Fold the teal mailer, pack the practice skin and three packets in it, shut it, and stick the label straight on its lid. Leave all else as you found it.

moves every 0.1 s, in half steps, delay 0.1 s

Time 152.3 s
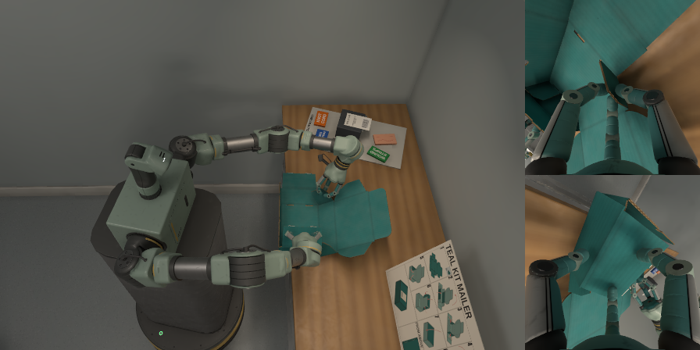C555 R534844420502582557502443582077t500454647i541524647m460523646e486751356 L560852477466591475527535590009t500513647i512493647m491495647e510803507

Ri498498500m501500501 L494498501501500494500t500501500i495502500m501501499
L484494499504498485500t500501500i497502500
L476492496506494475500t500487493i487509491m515510490
Ri500500499 L470492495507492469500t500476485i474515478m528517477
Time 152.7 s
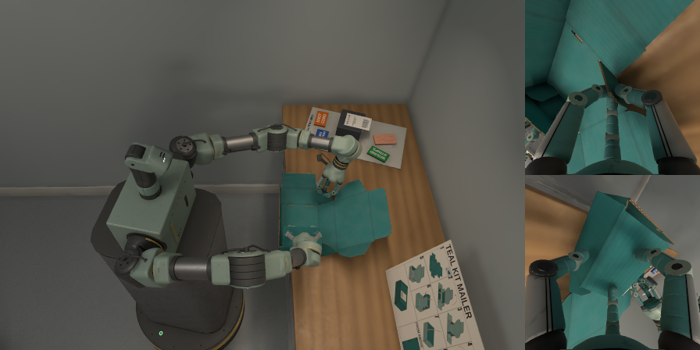C555 R534844419502582557502442582076t500454647i540522647m460524647e486751355 L559852478471593476529532590004t500513647i508495647m492495647e509804510

Ri501501500 L468492495507492469500t500469478i467519466m536521465
Rm499499500 L471494493507492469500i468519468m534520466
L471494491505492468500
Ri500501500m499499499 L471496491505492466500
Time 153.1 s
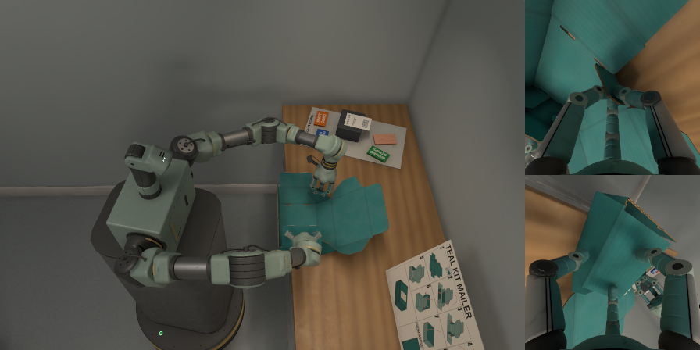C555 R534844420502582557502443582076t500454647i540523646m460523647e486751355 L555852477490597480529523593000t500509646i505496645m495497645e502808522

Ri500501500m500500499 L471498493505492466500t500471480
L471498493503492466500
L475500494502492474500
L483498495501494484500
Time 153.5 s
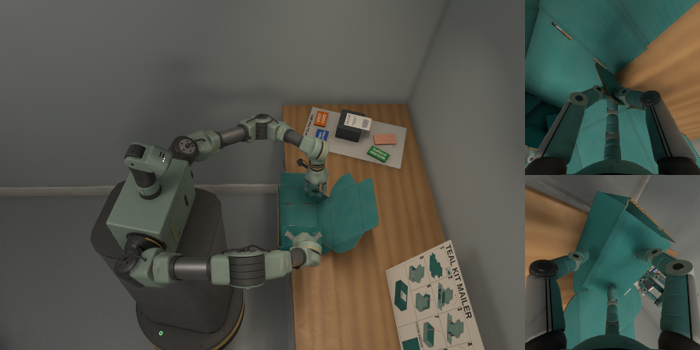C555 R534844419502582557502443582076t500454647i540523646m460523646e486751355 L552852477510598482528514595000t500509646i505496645m495497645e495812531

Ri500501501
L496498497500500498500
hold
hold
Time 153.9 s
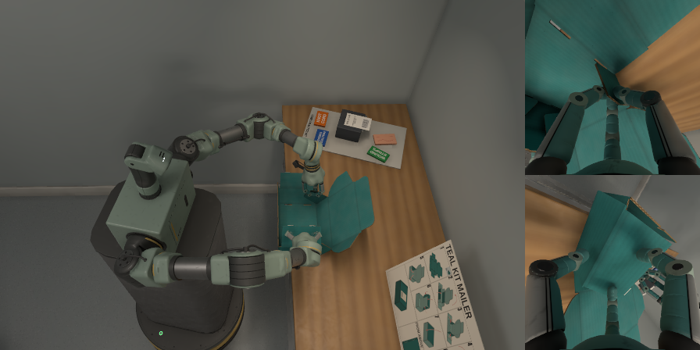C555 R534844419502582557502443582077t500454647i541524647m460523646e486751355 L551852476515597483527512596000t500509646i505496645m495497645e492813533

L484500499501494492500
Ri499500500 L471504502502488484500
L463506502504486476500
L464508500504486474500
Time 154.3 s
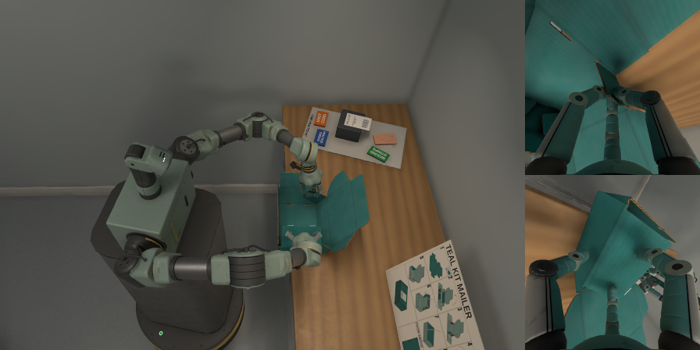C555 R534844419502582557502442582077t500454647i541524647m460523646e486751355 L548853477521597485524510597000t500509646i505496645m496497645e491814535

L468508499502490472500
L472508498502492472500
L474510496503492470500
L477512494501492470500
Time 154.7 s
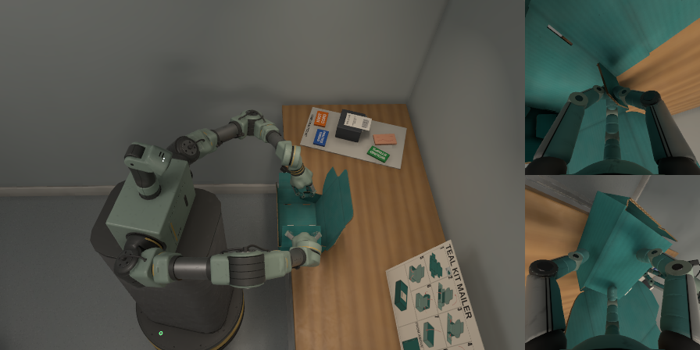C555 R534844420502582557502443582076t500454647i540524647m460523646e486751356 L544854477537592488519505598000t500509646i505496645m496497645e485816540

Ri500499500 L477514494501492470500
L479514495500492472500
L479516495500492472500e471538504
L481516495500492474500
